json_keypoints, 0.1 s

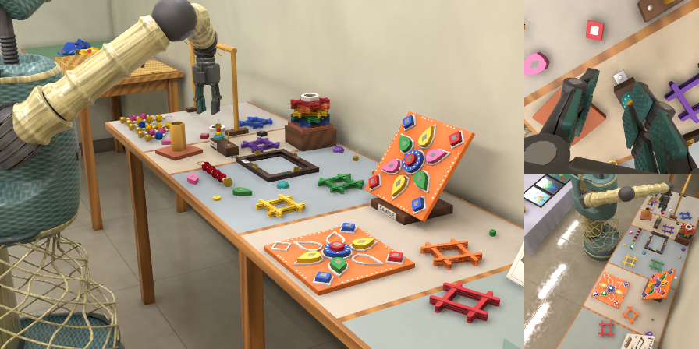R 599 290 928, 0 -1 -100, 89 -45 0, 40. Base. Camera 504 -1968 1487, 11 93 -34, 99 -13 -3
{"arm": {"points": [599.5, 290.5, 1048.4, 572.2, 303.1, 928.4, 625.7, 276.2, 928.4]}, "base": [0.0, 0.0, 0.000]}

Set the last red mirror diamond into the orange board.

{"arm": {"points": [592.1, 331.6, 1013.3, 564.3, 344.3, 893.5, 619.0, 320.0, 893.1]}, "base": [-0.1, 0.0, 0.000]}
